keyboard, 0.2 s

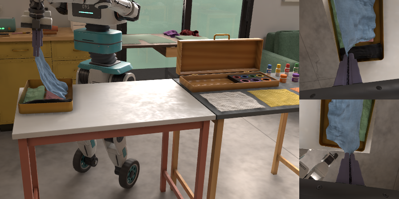R -559 365 1779, 1 100 0, -98 1 -21, 2. L -507 365 1551, -9 100 -2, 97 9 21, 2. Base. Camera 618, 1 35 94, 100 -3 0

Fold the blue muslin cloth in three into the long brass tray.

R> x2
